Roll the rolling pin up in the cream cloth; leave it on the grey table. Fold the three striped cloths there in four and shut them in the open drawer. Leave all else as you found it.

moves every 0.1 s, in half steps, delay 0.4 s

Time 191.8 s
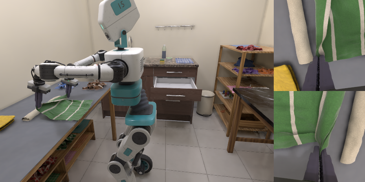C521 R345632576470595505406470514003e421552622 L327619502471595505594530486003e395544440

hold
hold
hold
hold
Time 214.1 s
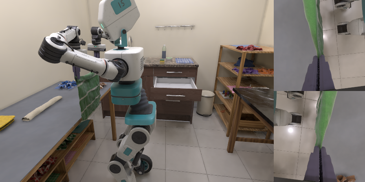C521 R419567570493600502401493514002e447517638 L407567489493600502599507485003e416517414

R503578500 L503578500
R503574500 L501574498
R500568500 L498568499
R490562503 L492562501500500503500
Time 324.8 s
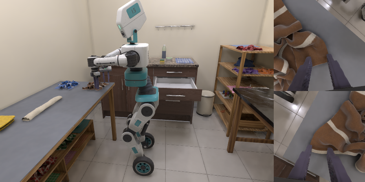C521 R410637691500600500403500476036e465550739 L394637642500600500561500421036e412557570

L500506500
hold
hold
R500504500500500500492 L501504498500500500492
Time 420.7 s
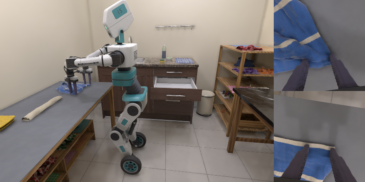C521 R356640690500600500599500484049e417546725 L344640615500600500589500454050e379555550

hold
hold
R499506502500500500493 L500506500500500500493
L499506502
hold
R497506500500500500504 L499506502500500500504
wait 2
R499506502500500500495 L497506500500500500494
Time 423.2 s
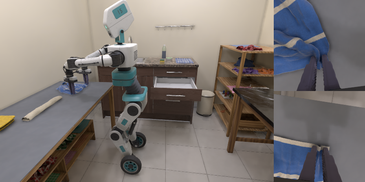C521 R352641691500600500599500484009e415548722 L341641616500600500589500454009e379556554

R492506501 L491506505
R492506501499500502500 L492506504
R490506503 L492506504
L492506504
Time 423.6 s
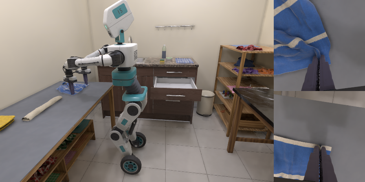C521 R352641691500600501599500484003e414548721 L340641617500600500589500454003e379556555

hold
hold
R496492502 L494492501
R496476502 L494478501
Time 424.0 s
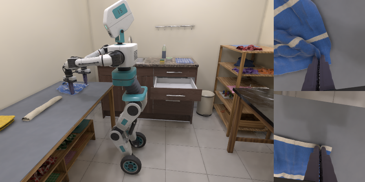C521 R351641691500600500599500484003e414548721 L339641617500600500589500454003e379556556

R498460499 L500460497499496502500
R504446498500500503500 L505446494500492503500
R505436497501500506500 L503436490502490504500
R508432493501500506500 L504432485502488504500e502456468
R511428493502500504500 L505428484501486506500e504452470
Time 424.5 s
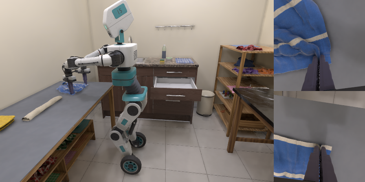C521 R350639691500600500599500484003e414547721 L338639617500600500589500454003e379555556

R511428493502500504500 L508428483501484506500e505456471
R513430490500500503500 L509428482500486503500e507464472
R516428487500500503500 L511428480502488501500e508460473
R520426485500500503500 L516428477502488501500
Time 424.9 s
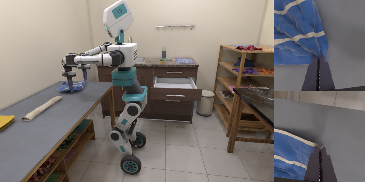C521 R351628691497600500599503484003e417540725 L339628616497600501591503460003e379547550

R521426483500500503500 L521426473500488503500
R523428480500500503500 L525426474500490503500
R527428475 L527426473500490503500
R530428475502500501500 L530428472502490501500
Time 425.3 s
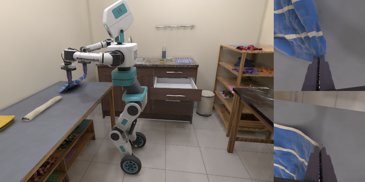C521 R354610688493600501598507484003e421532727 L341610611493600501595507471003e380538544

R531430476 L532430472502492501500
R534434476499500502500 L534436473500494500500e520464475
R537438476 L535438475500496500500
R540440478e518466496 L541438474498498499500
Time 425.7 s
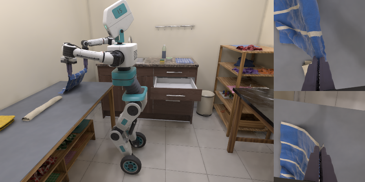C521 R359594684491600502598509484003e425525728 L347594606490600502597510479003e383530536

R546440478500500497500 L547440473
R554440474499500494500 L553442475499500494500
R558446475499500494500 L558446475
R561458477 L561458477498500496500
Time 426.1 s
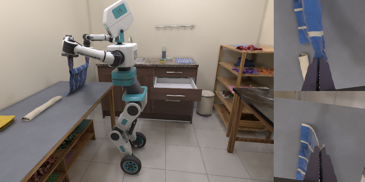C521 R367579679489599501598511484003e429519728 L354579600489599502598511484003e388523529

R565472482500500497500 L565472480498500496500
R571486485 L569488483e523486475
R575500486500500497500 L574498484
R580504486 L578504485
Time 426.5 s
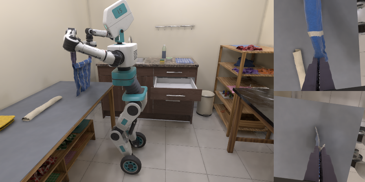C521 R376567674491600501598509484003e433512727 L364568595491600502598509484003e393518523

R577506487e532492515 L577506487
R564506490 L567506489
R552504493 L553504491
R529502495 L527504495
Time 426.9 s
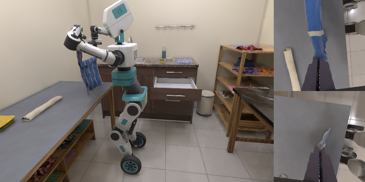C521 R391562670492600501598508484003e439510730 L378563590492600501598508484003e397515518

L508502499
L500500500
hold
hold
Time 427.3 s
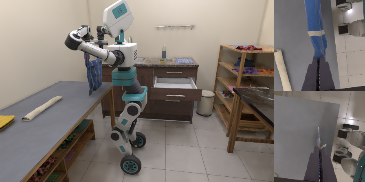C521 R408564667492600501598508484003e445509733 L395564588492600501598508484003e401514514

hold
hold
hold
hold
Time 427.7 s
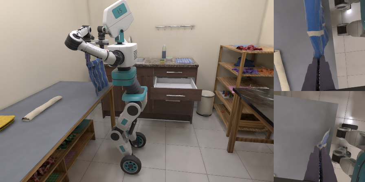C521 R409564667493600501598507484003e446509733 L396564587493600501599507484003e401514514

hold
hold
hold
hold
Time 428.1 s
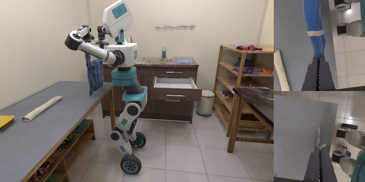C521 R409564667493600501598507484003e446509733 L396564587493600501599507484003e401514514

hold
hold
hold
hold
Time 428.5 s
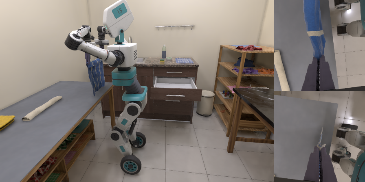C521 R409564667493600501598507484003e446509733 L396564587493600501599507484003e401514514

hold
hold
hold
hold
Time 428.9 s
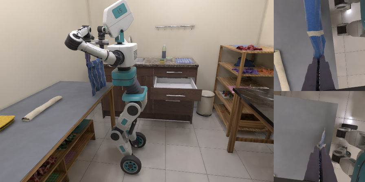C521 R409564667493600501598507484003e446509733 L396564587493600501599507484003e401514514

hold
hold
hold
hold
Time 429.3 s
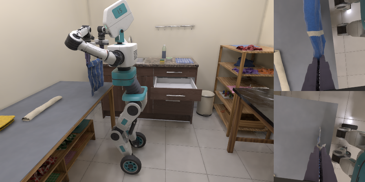C521 R409564667493600501598507484003e446509733 L396564587493600501599507484003e401514514

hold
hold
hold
B493500500
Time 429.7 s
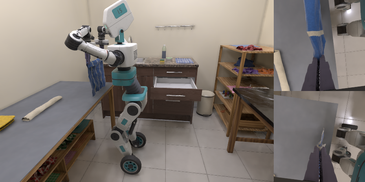C521 R409564667493600501598507484003e446509733 L396564587493600501599507484003e401514514

B480500500
B465500500
B454500500
B452500499
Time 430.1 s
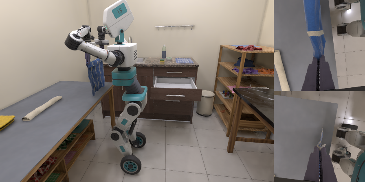C521 R409564667493600501598507484003e446509733 L396564587493600501599507484003e401514514

B457500499
B470500500
B487500500
hold
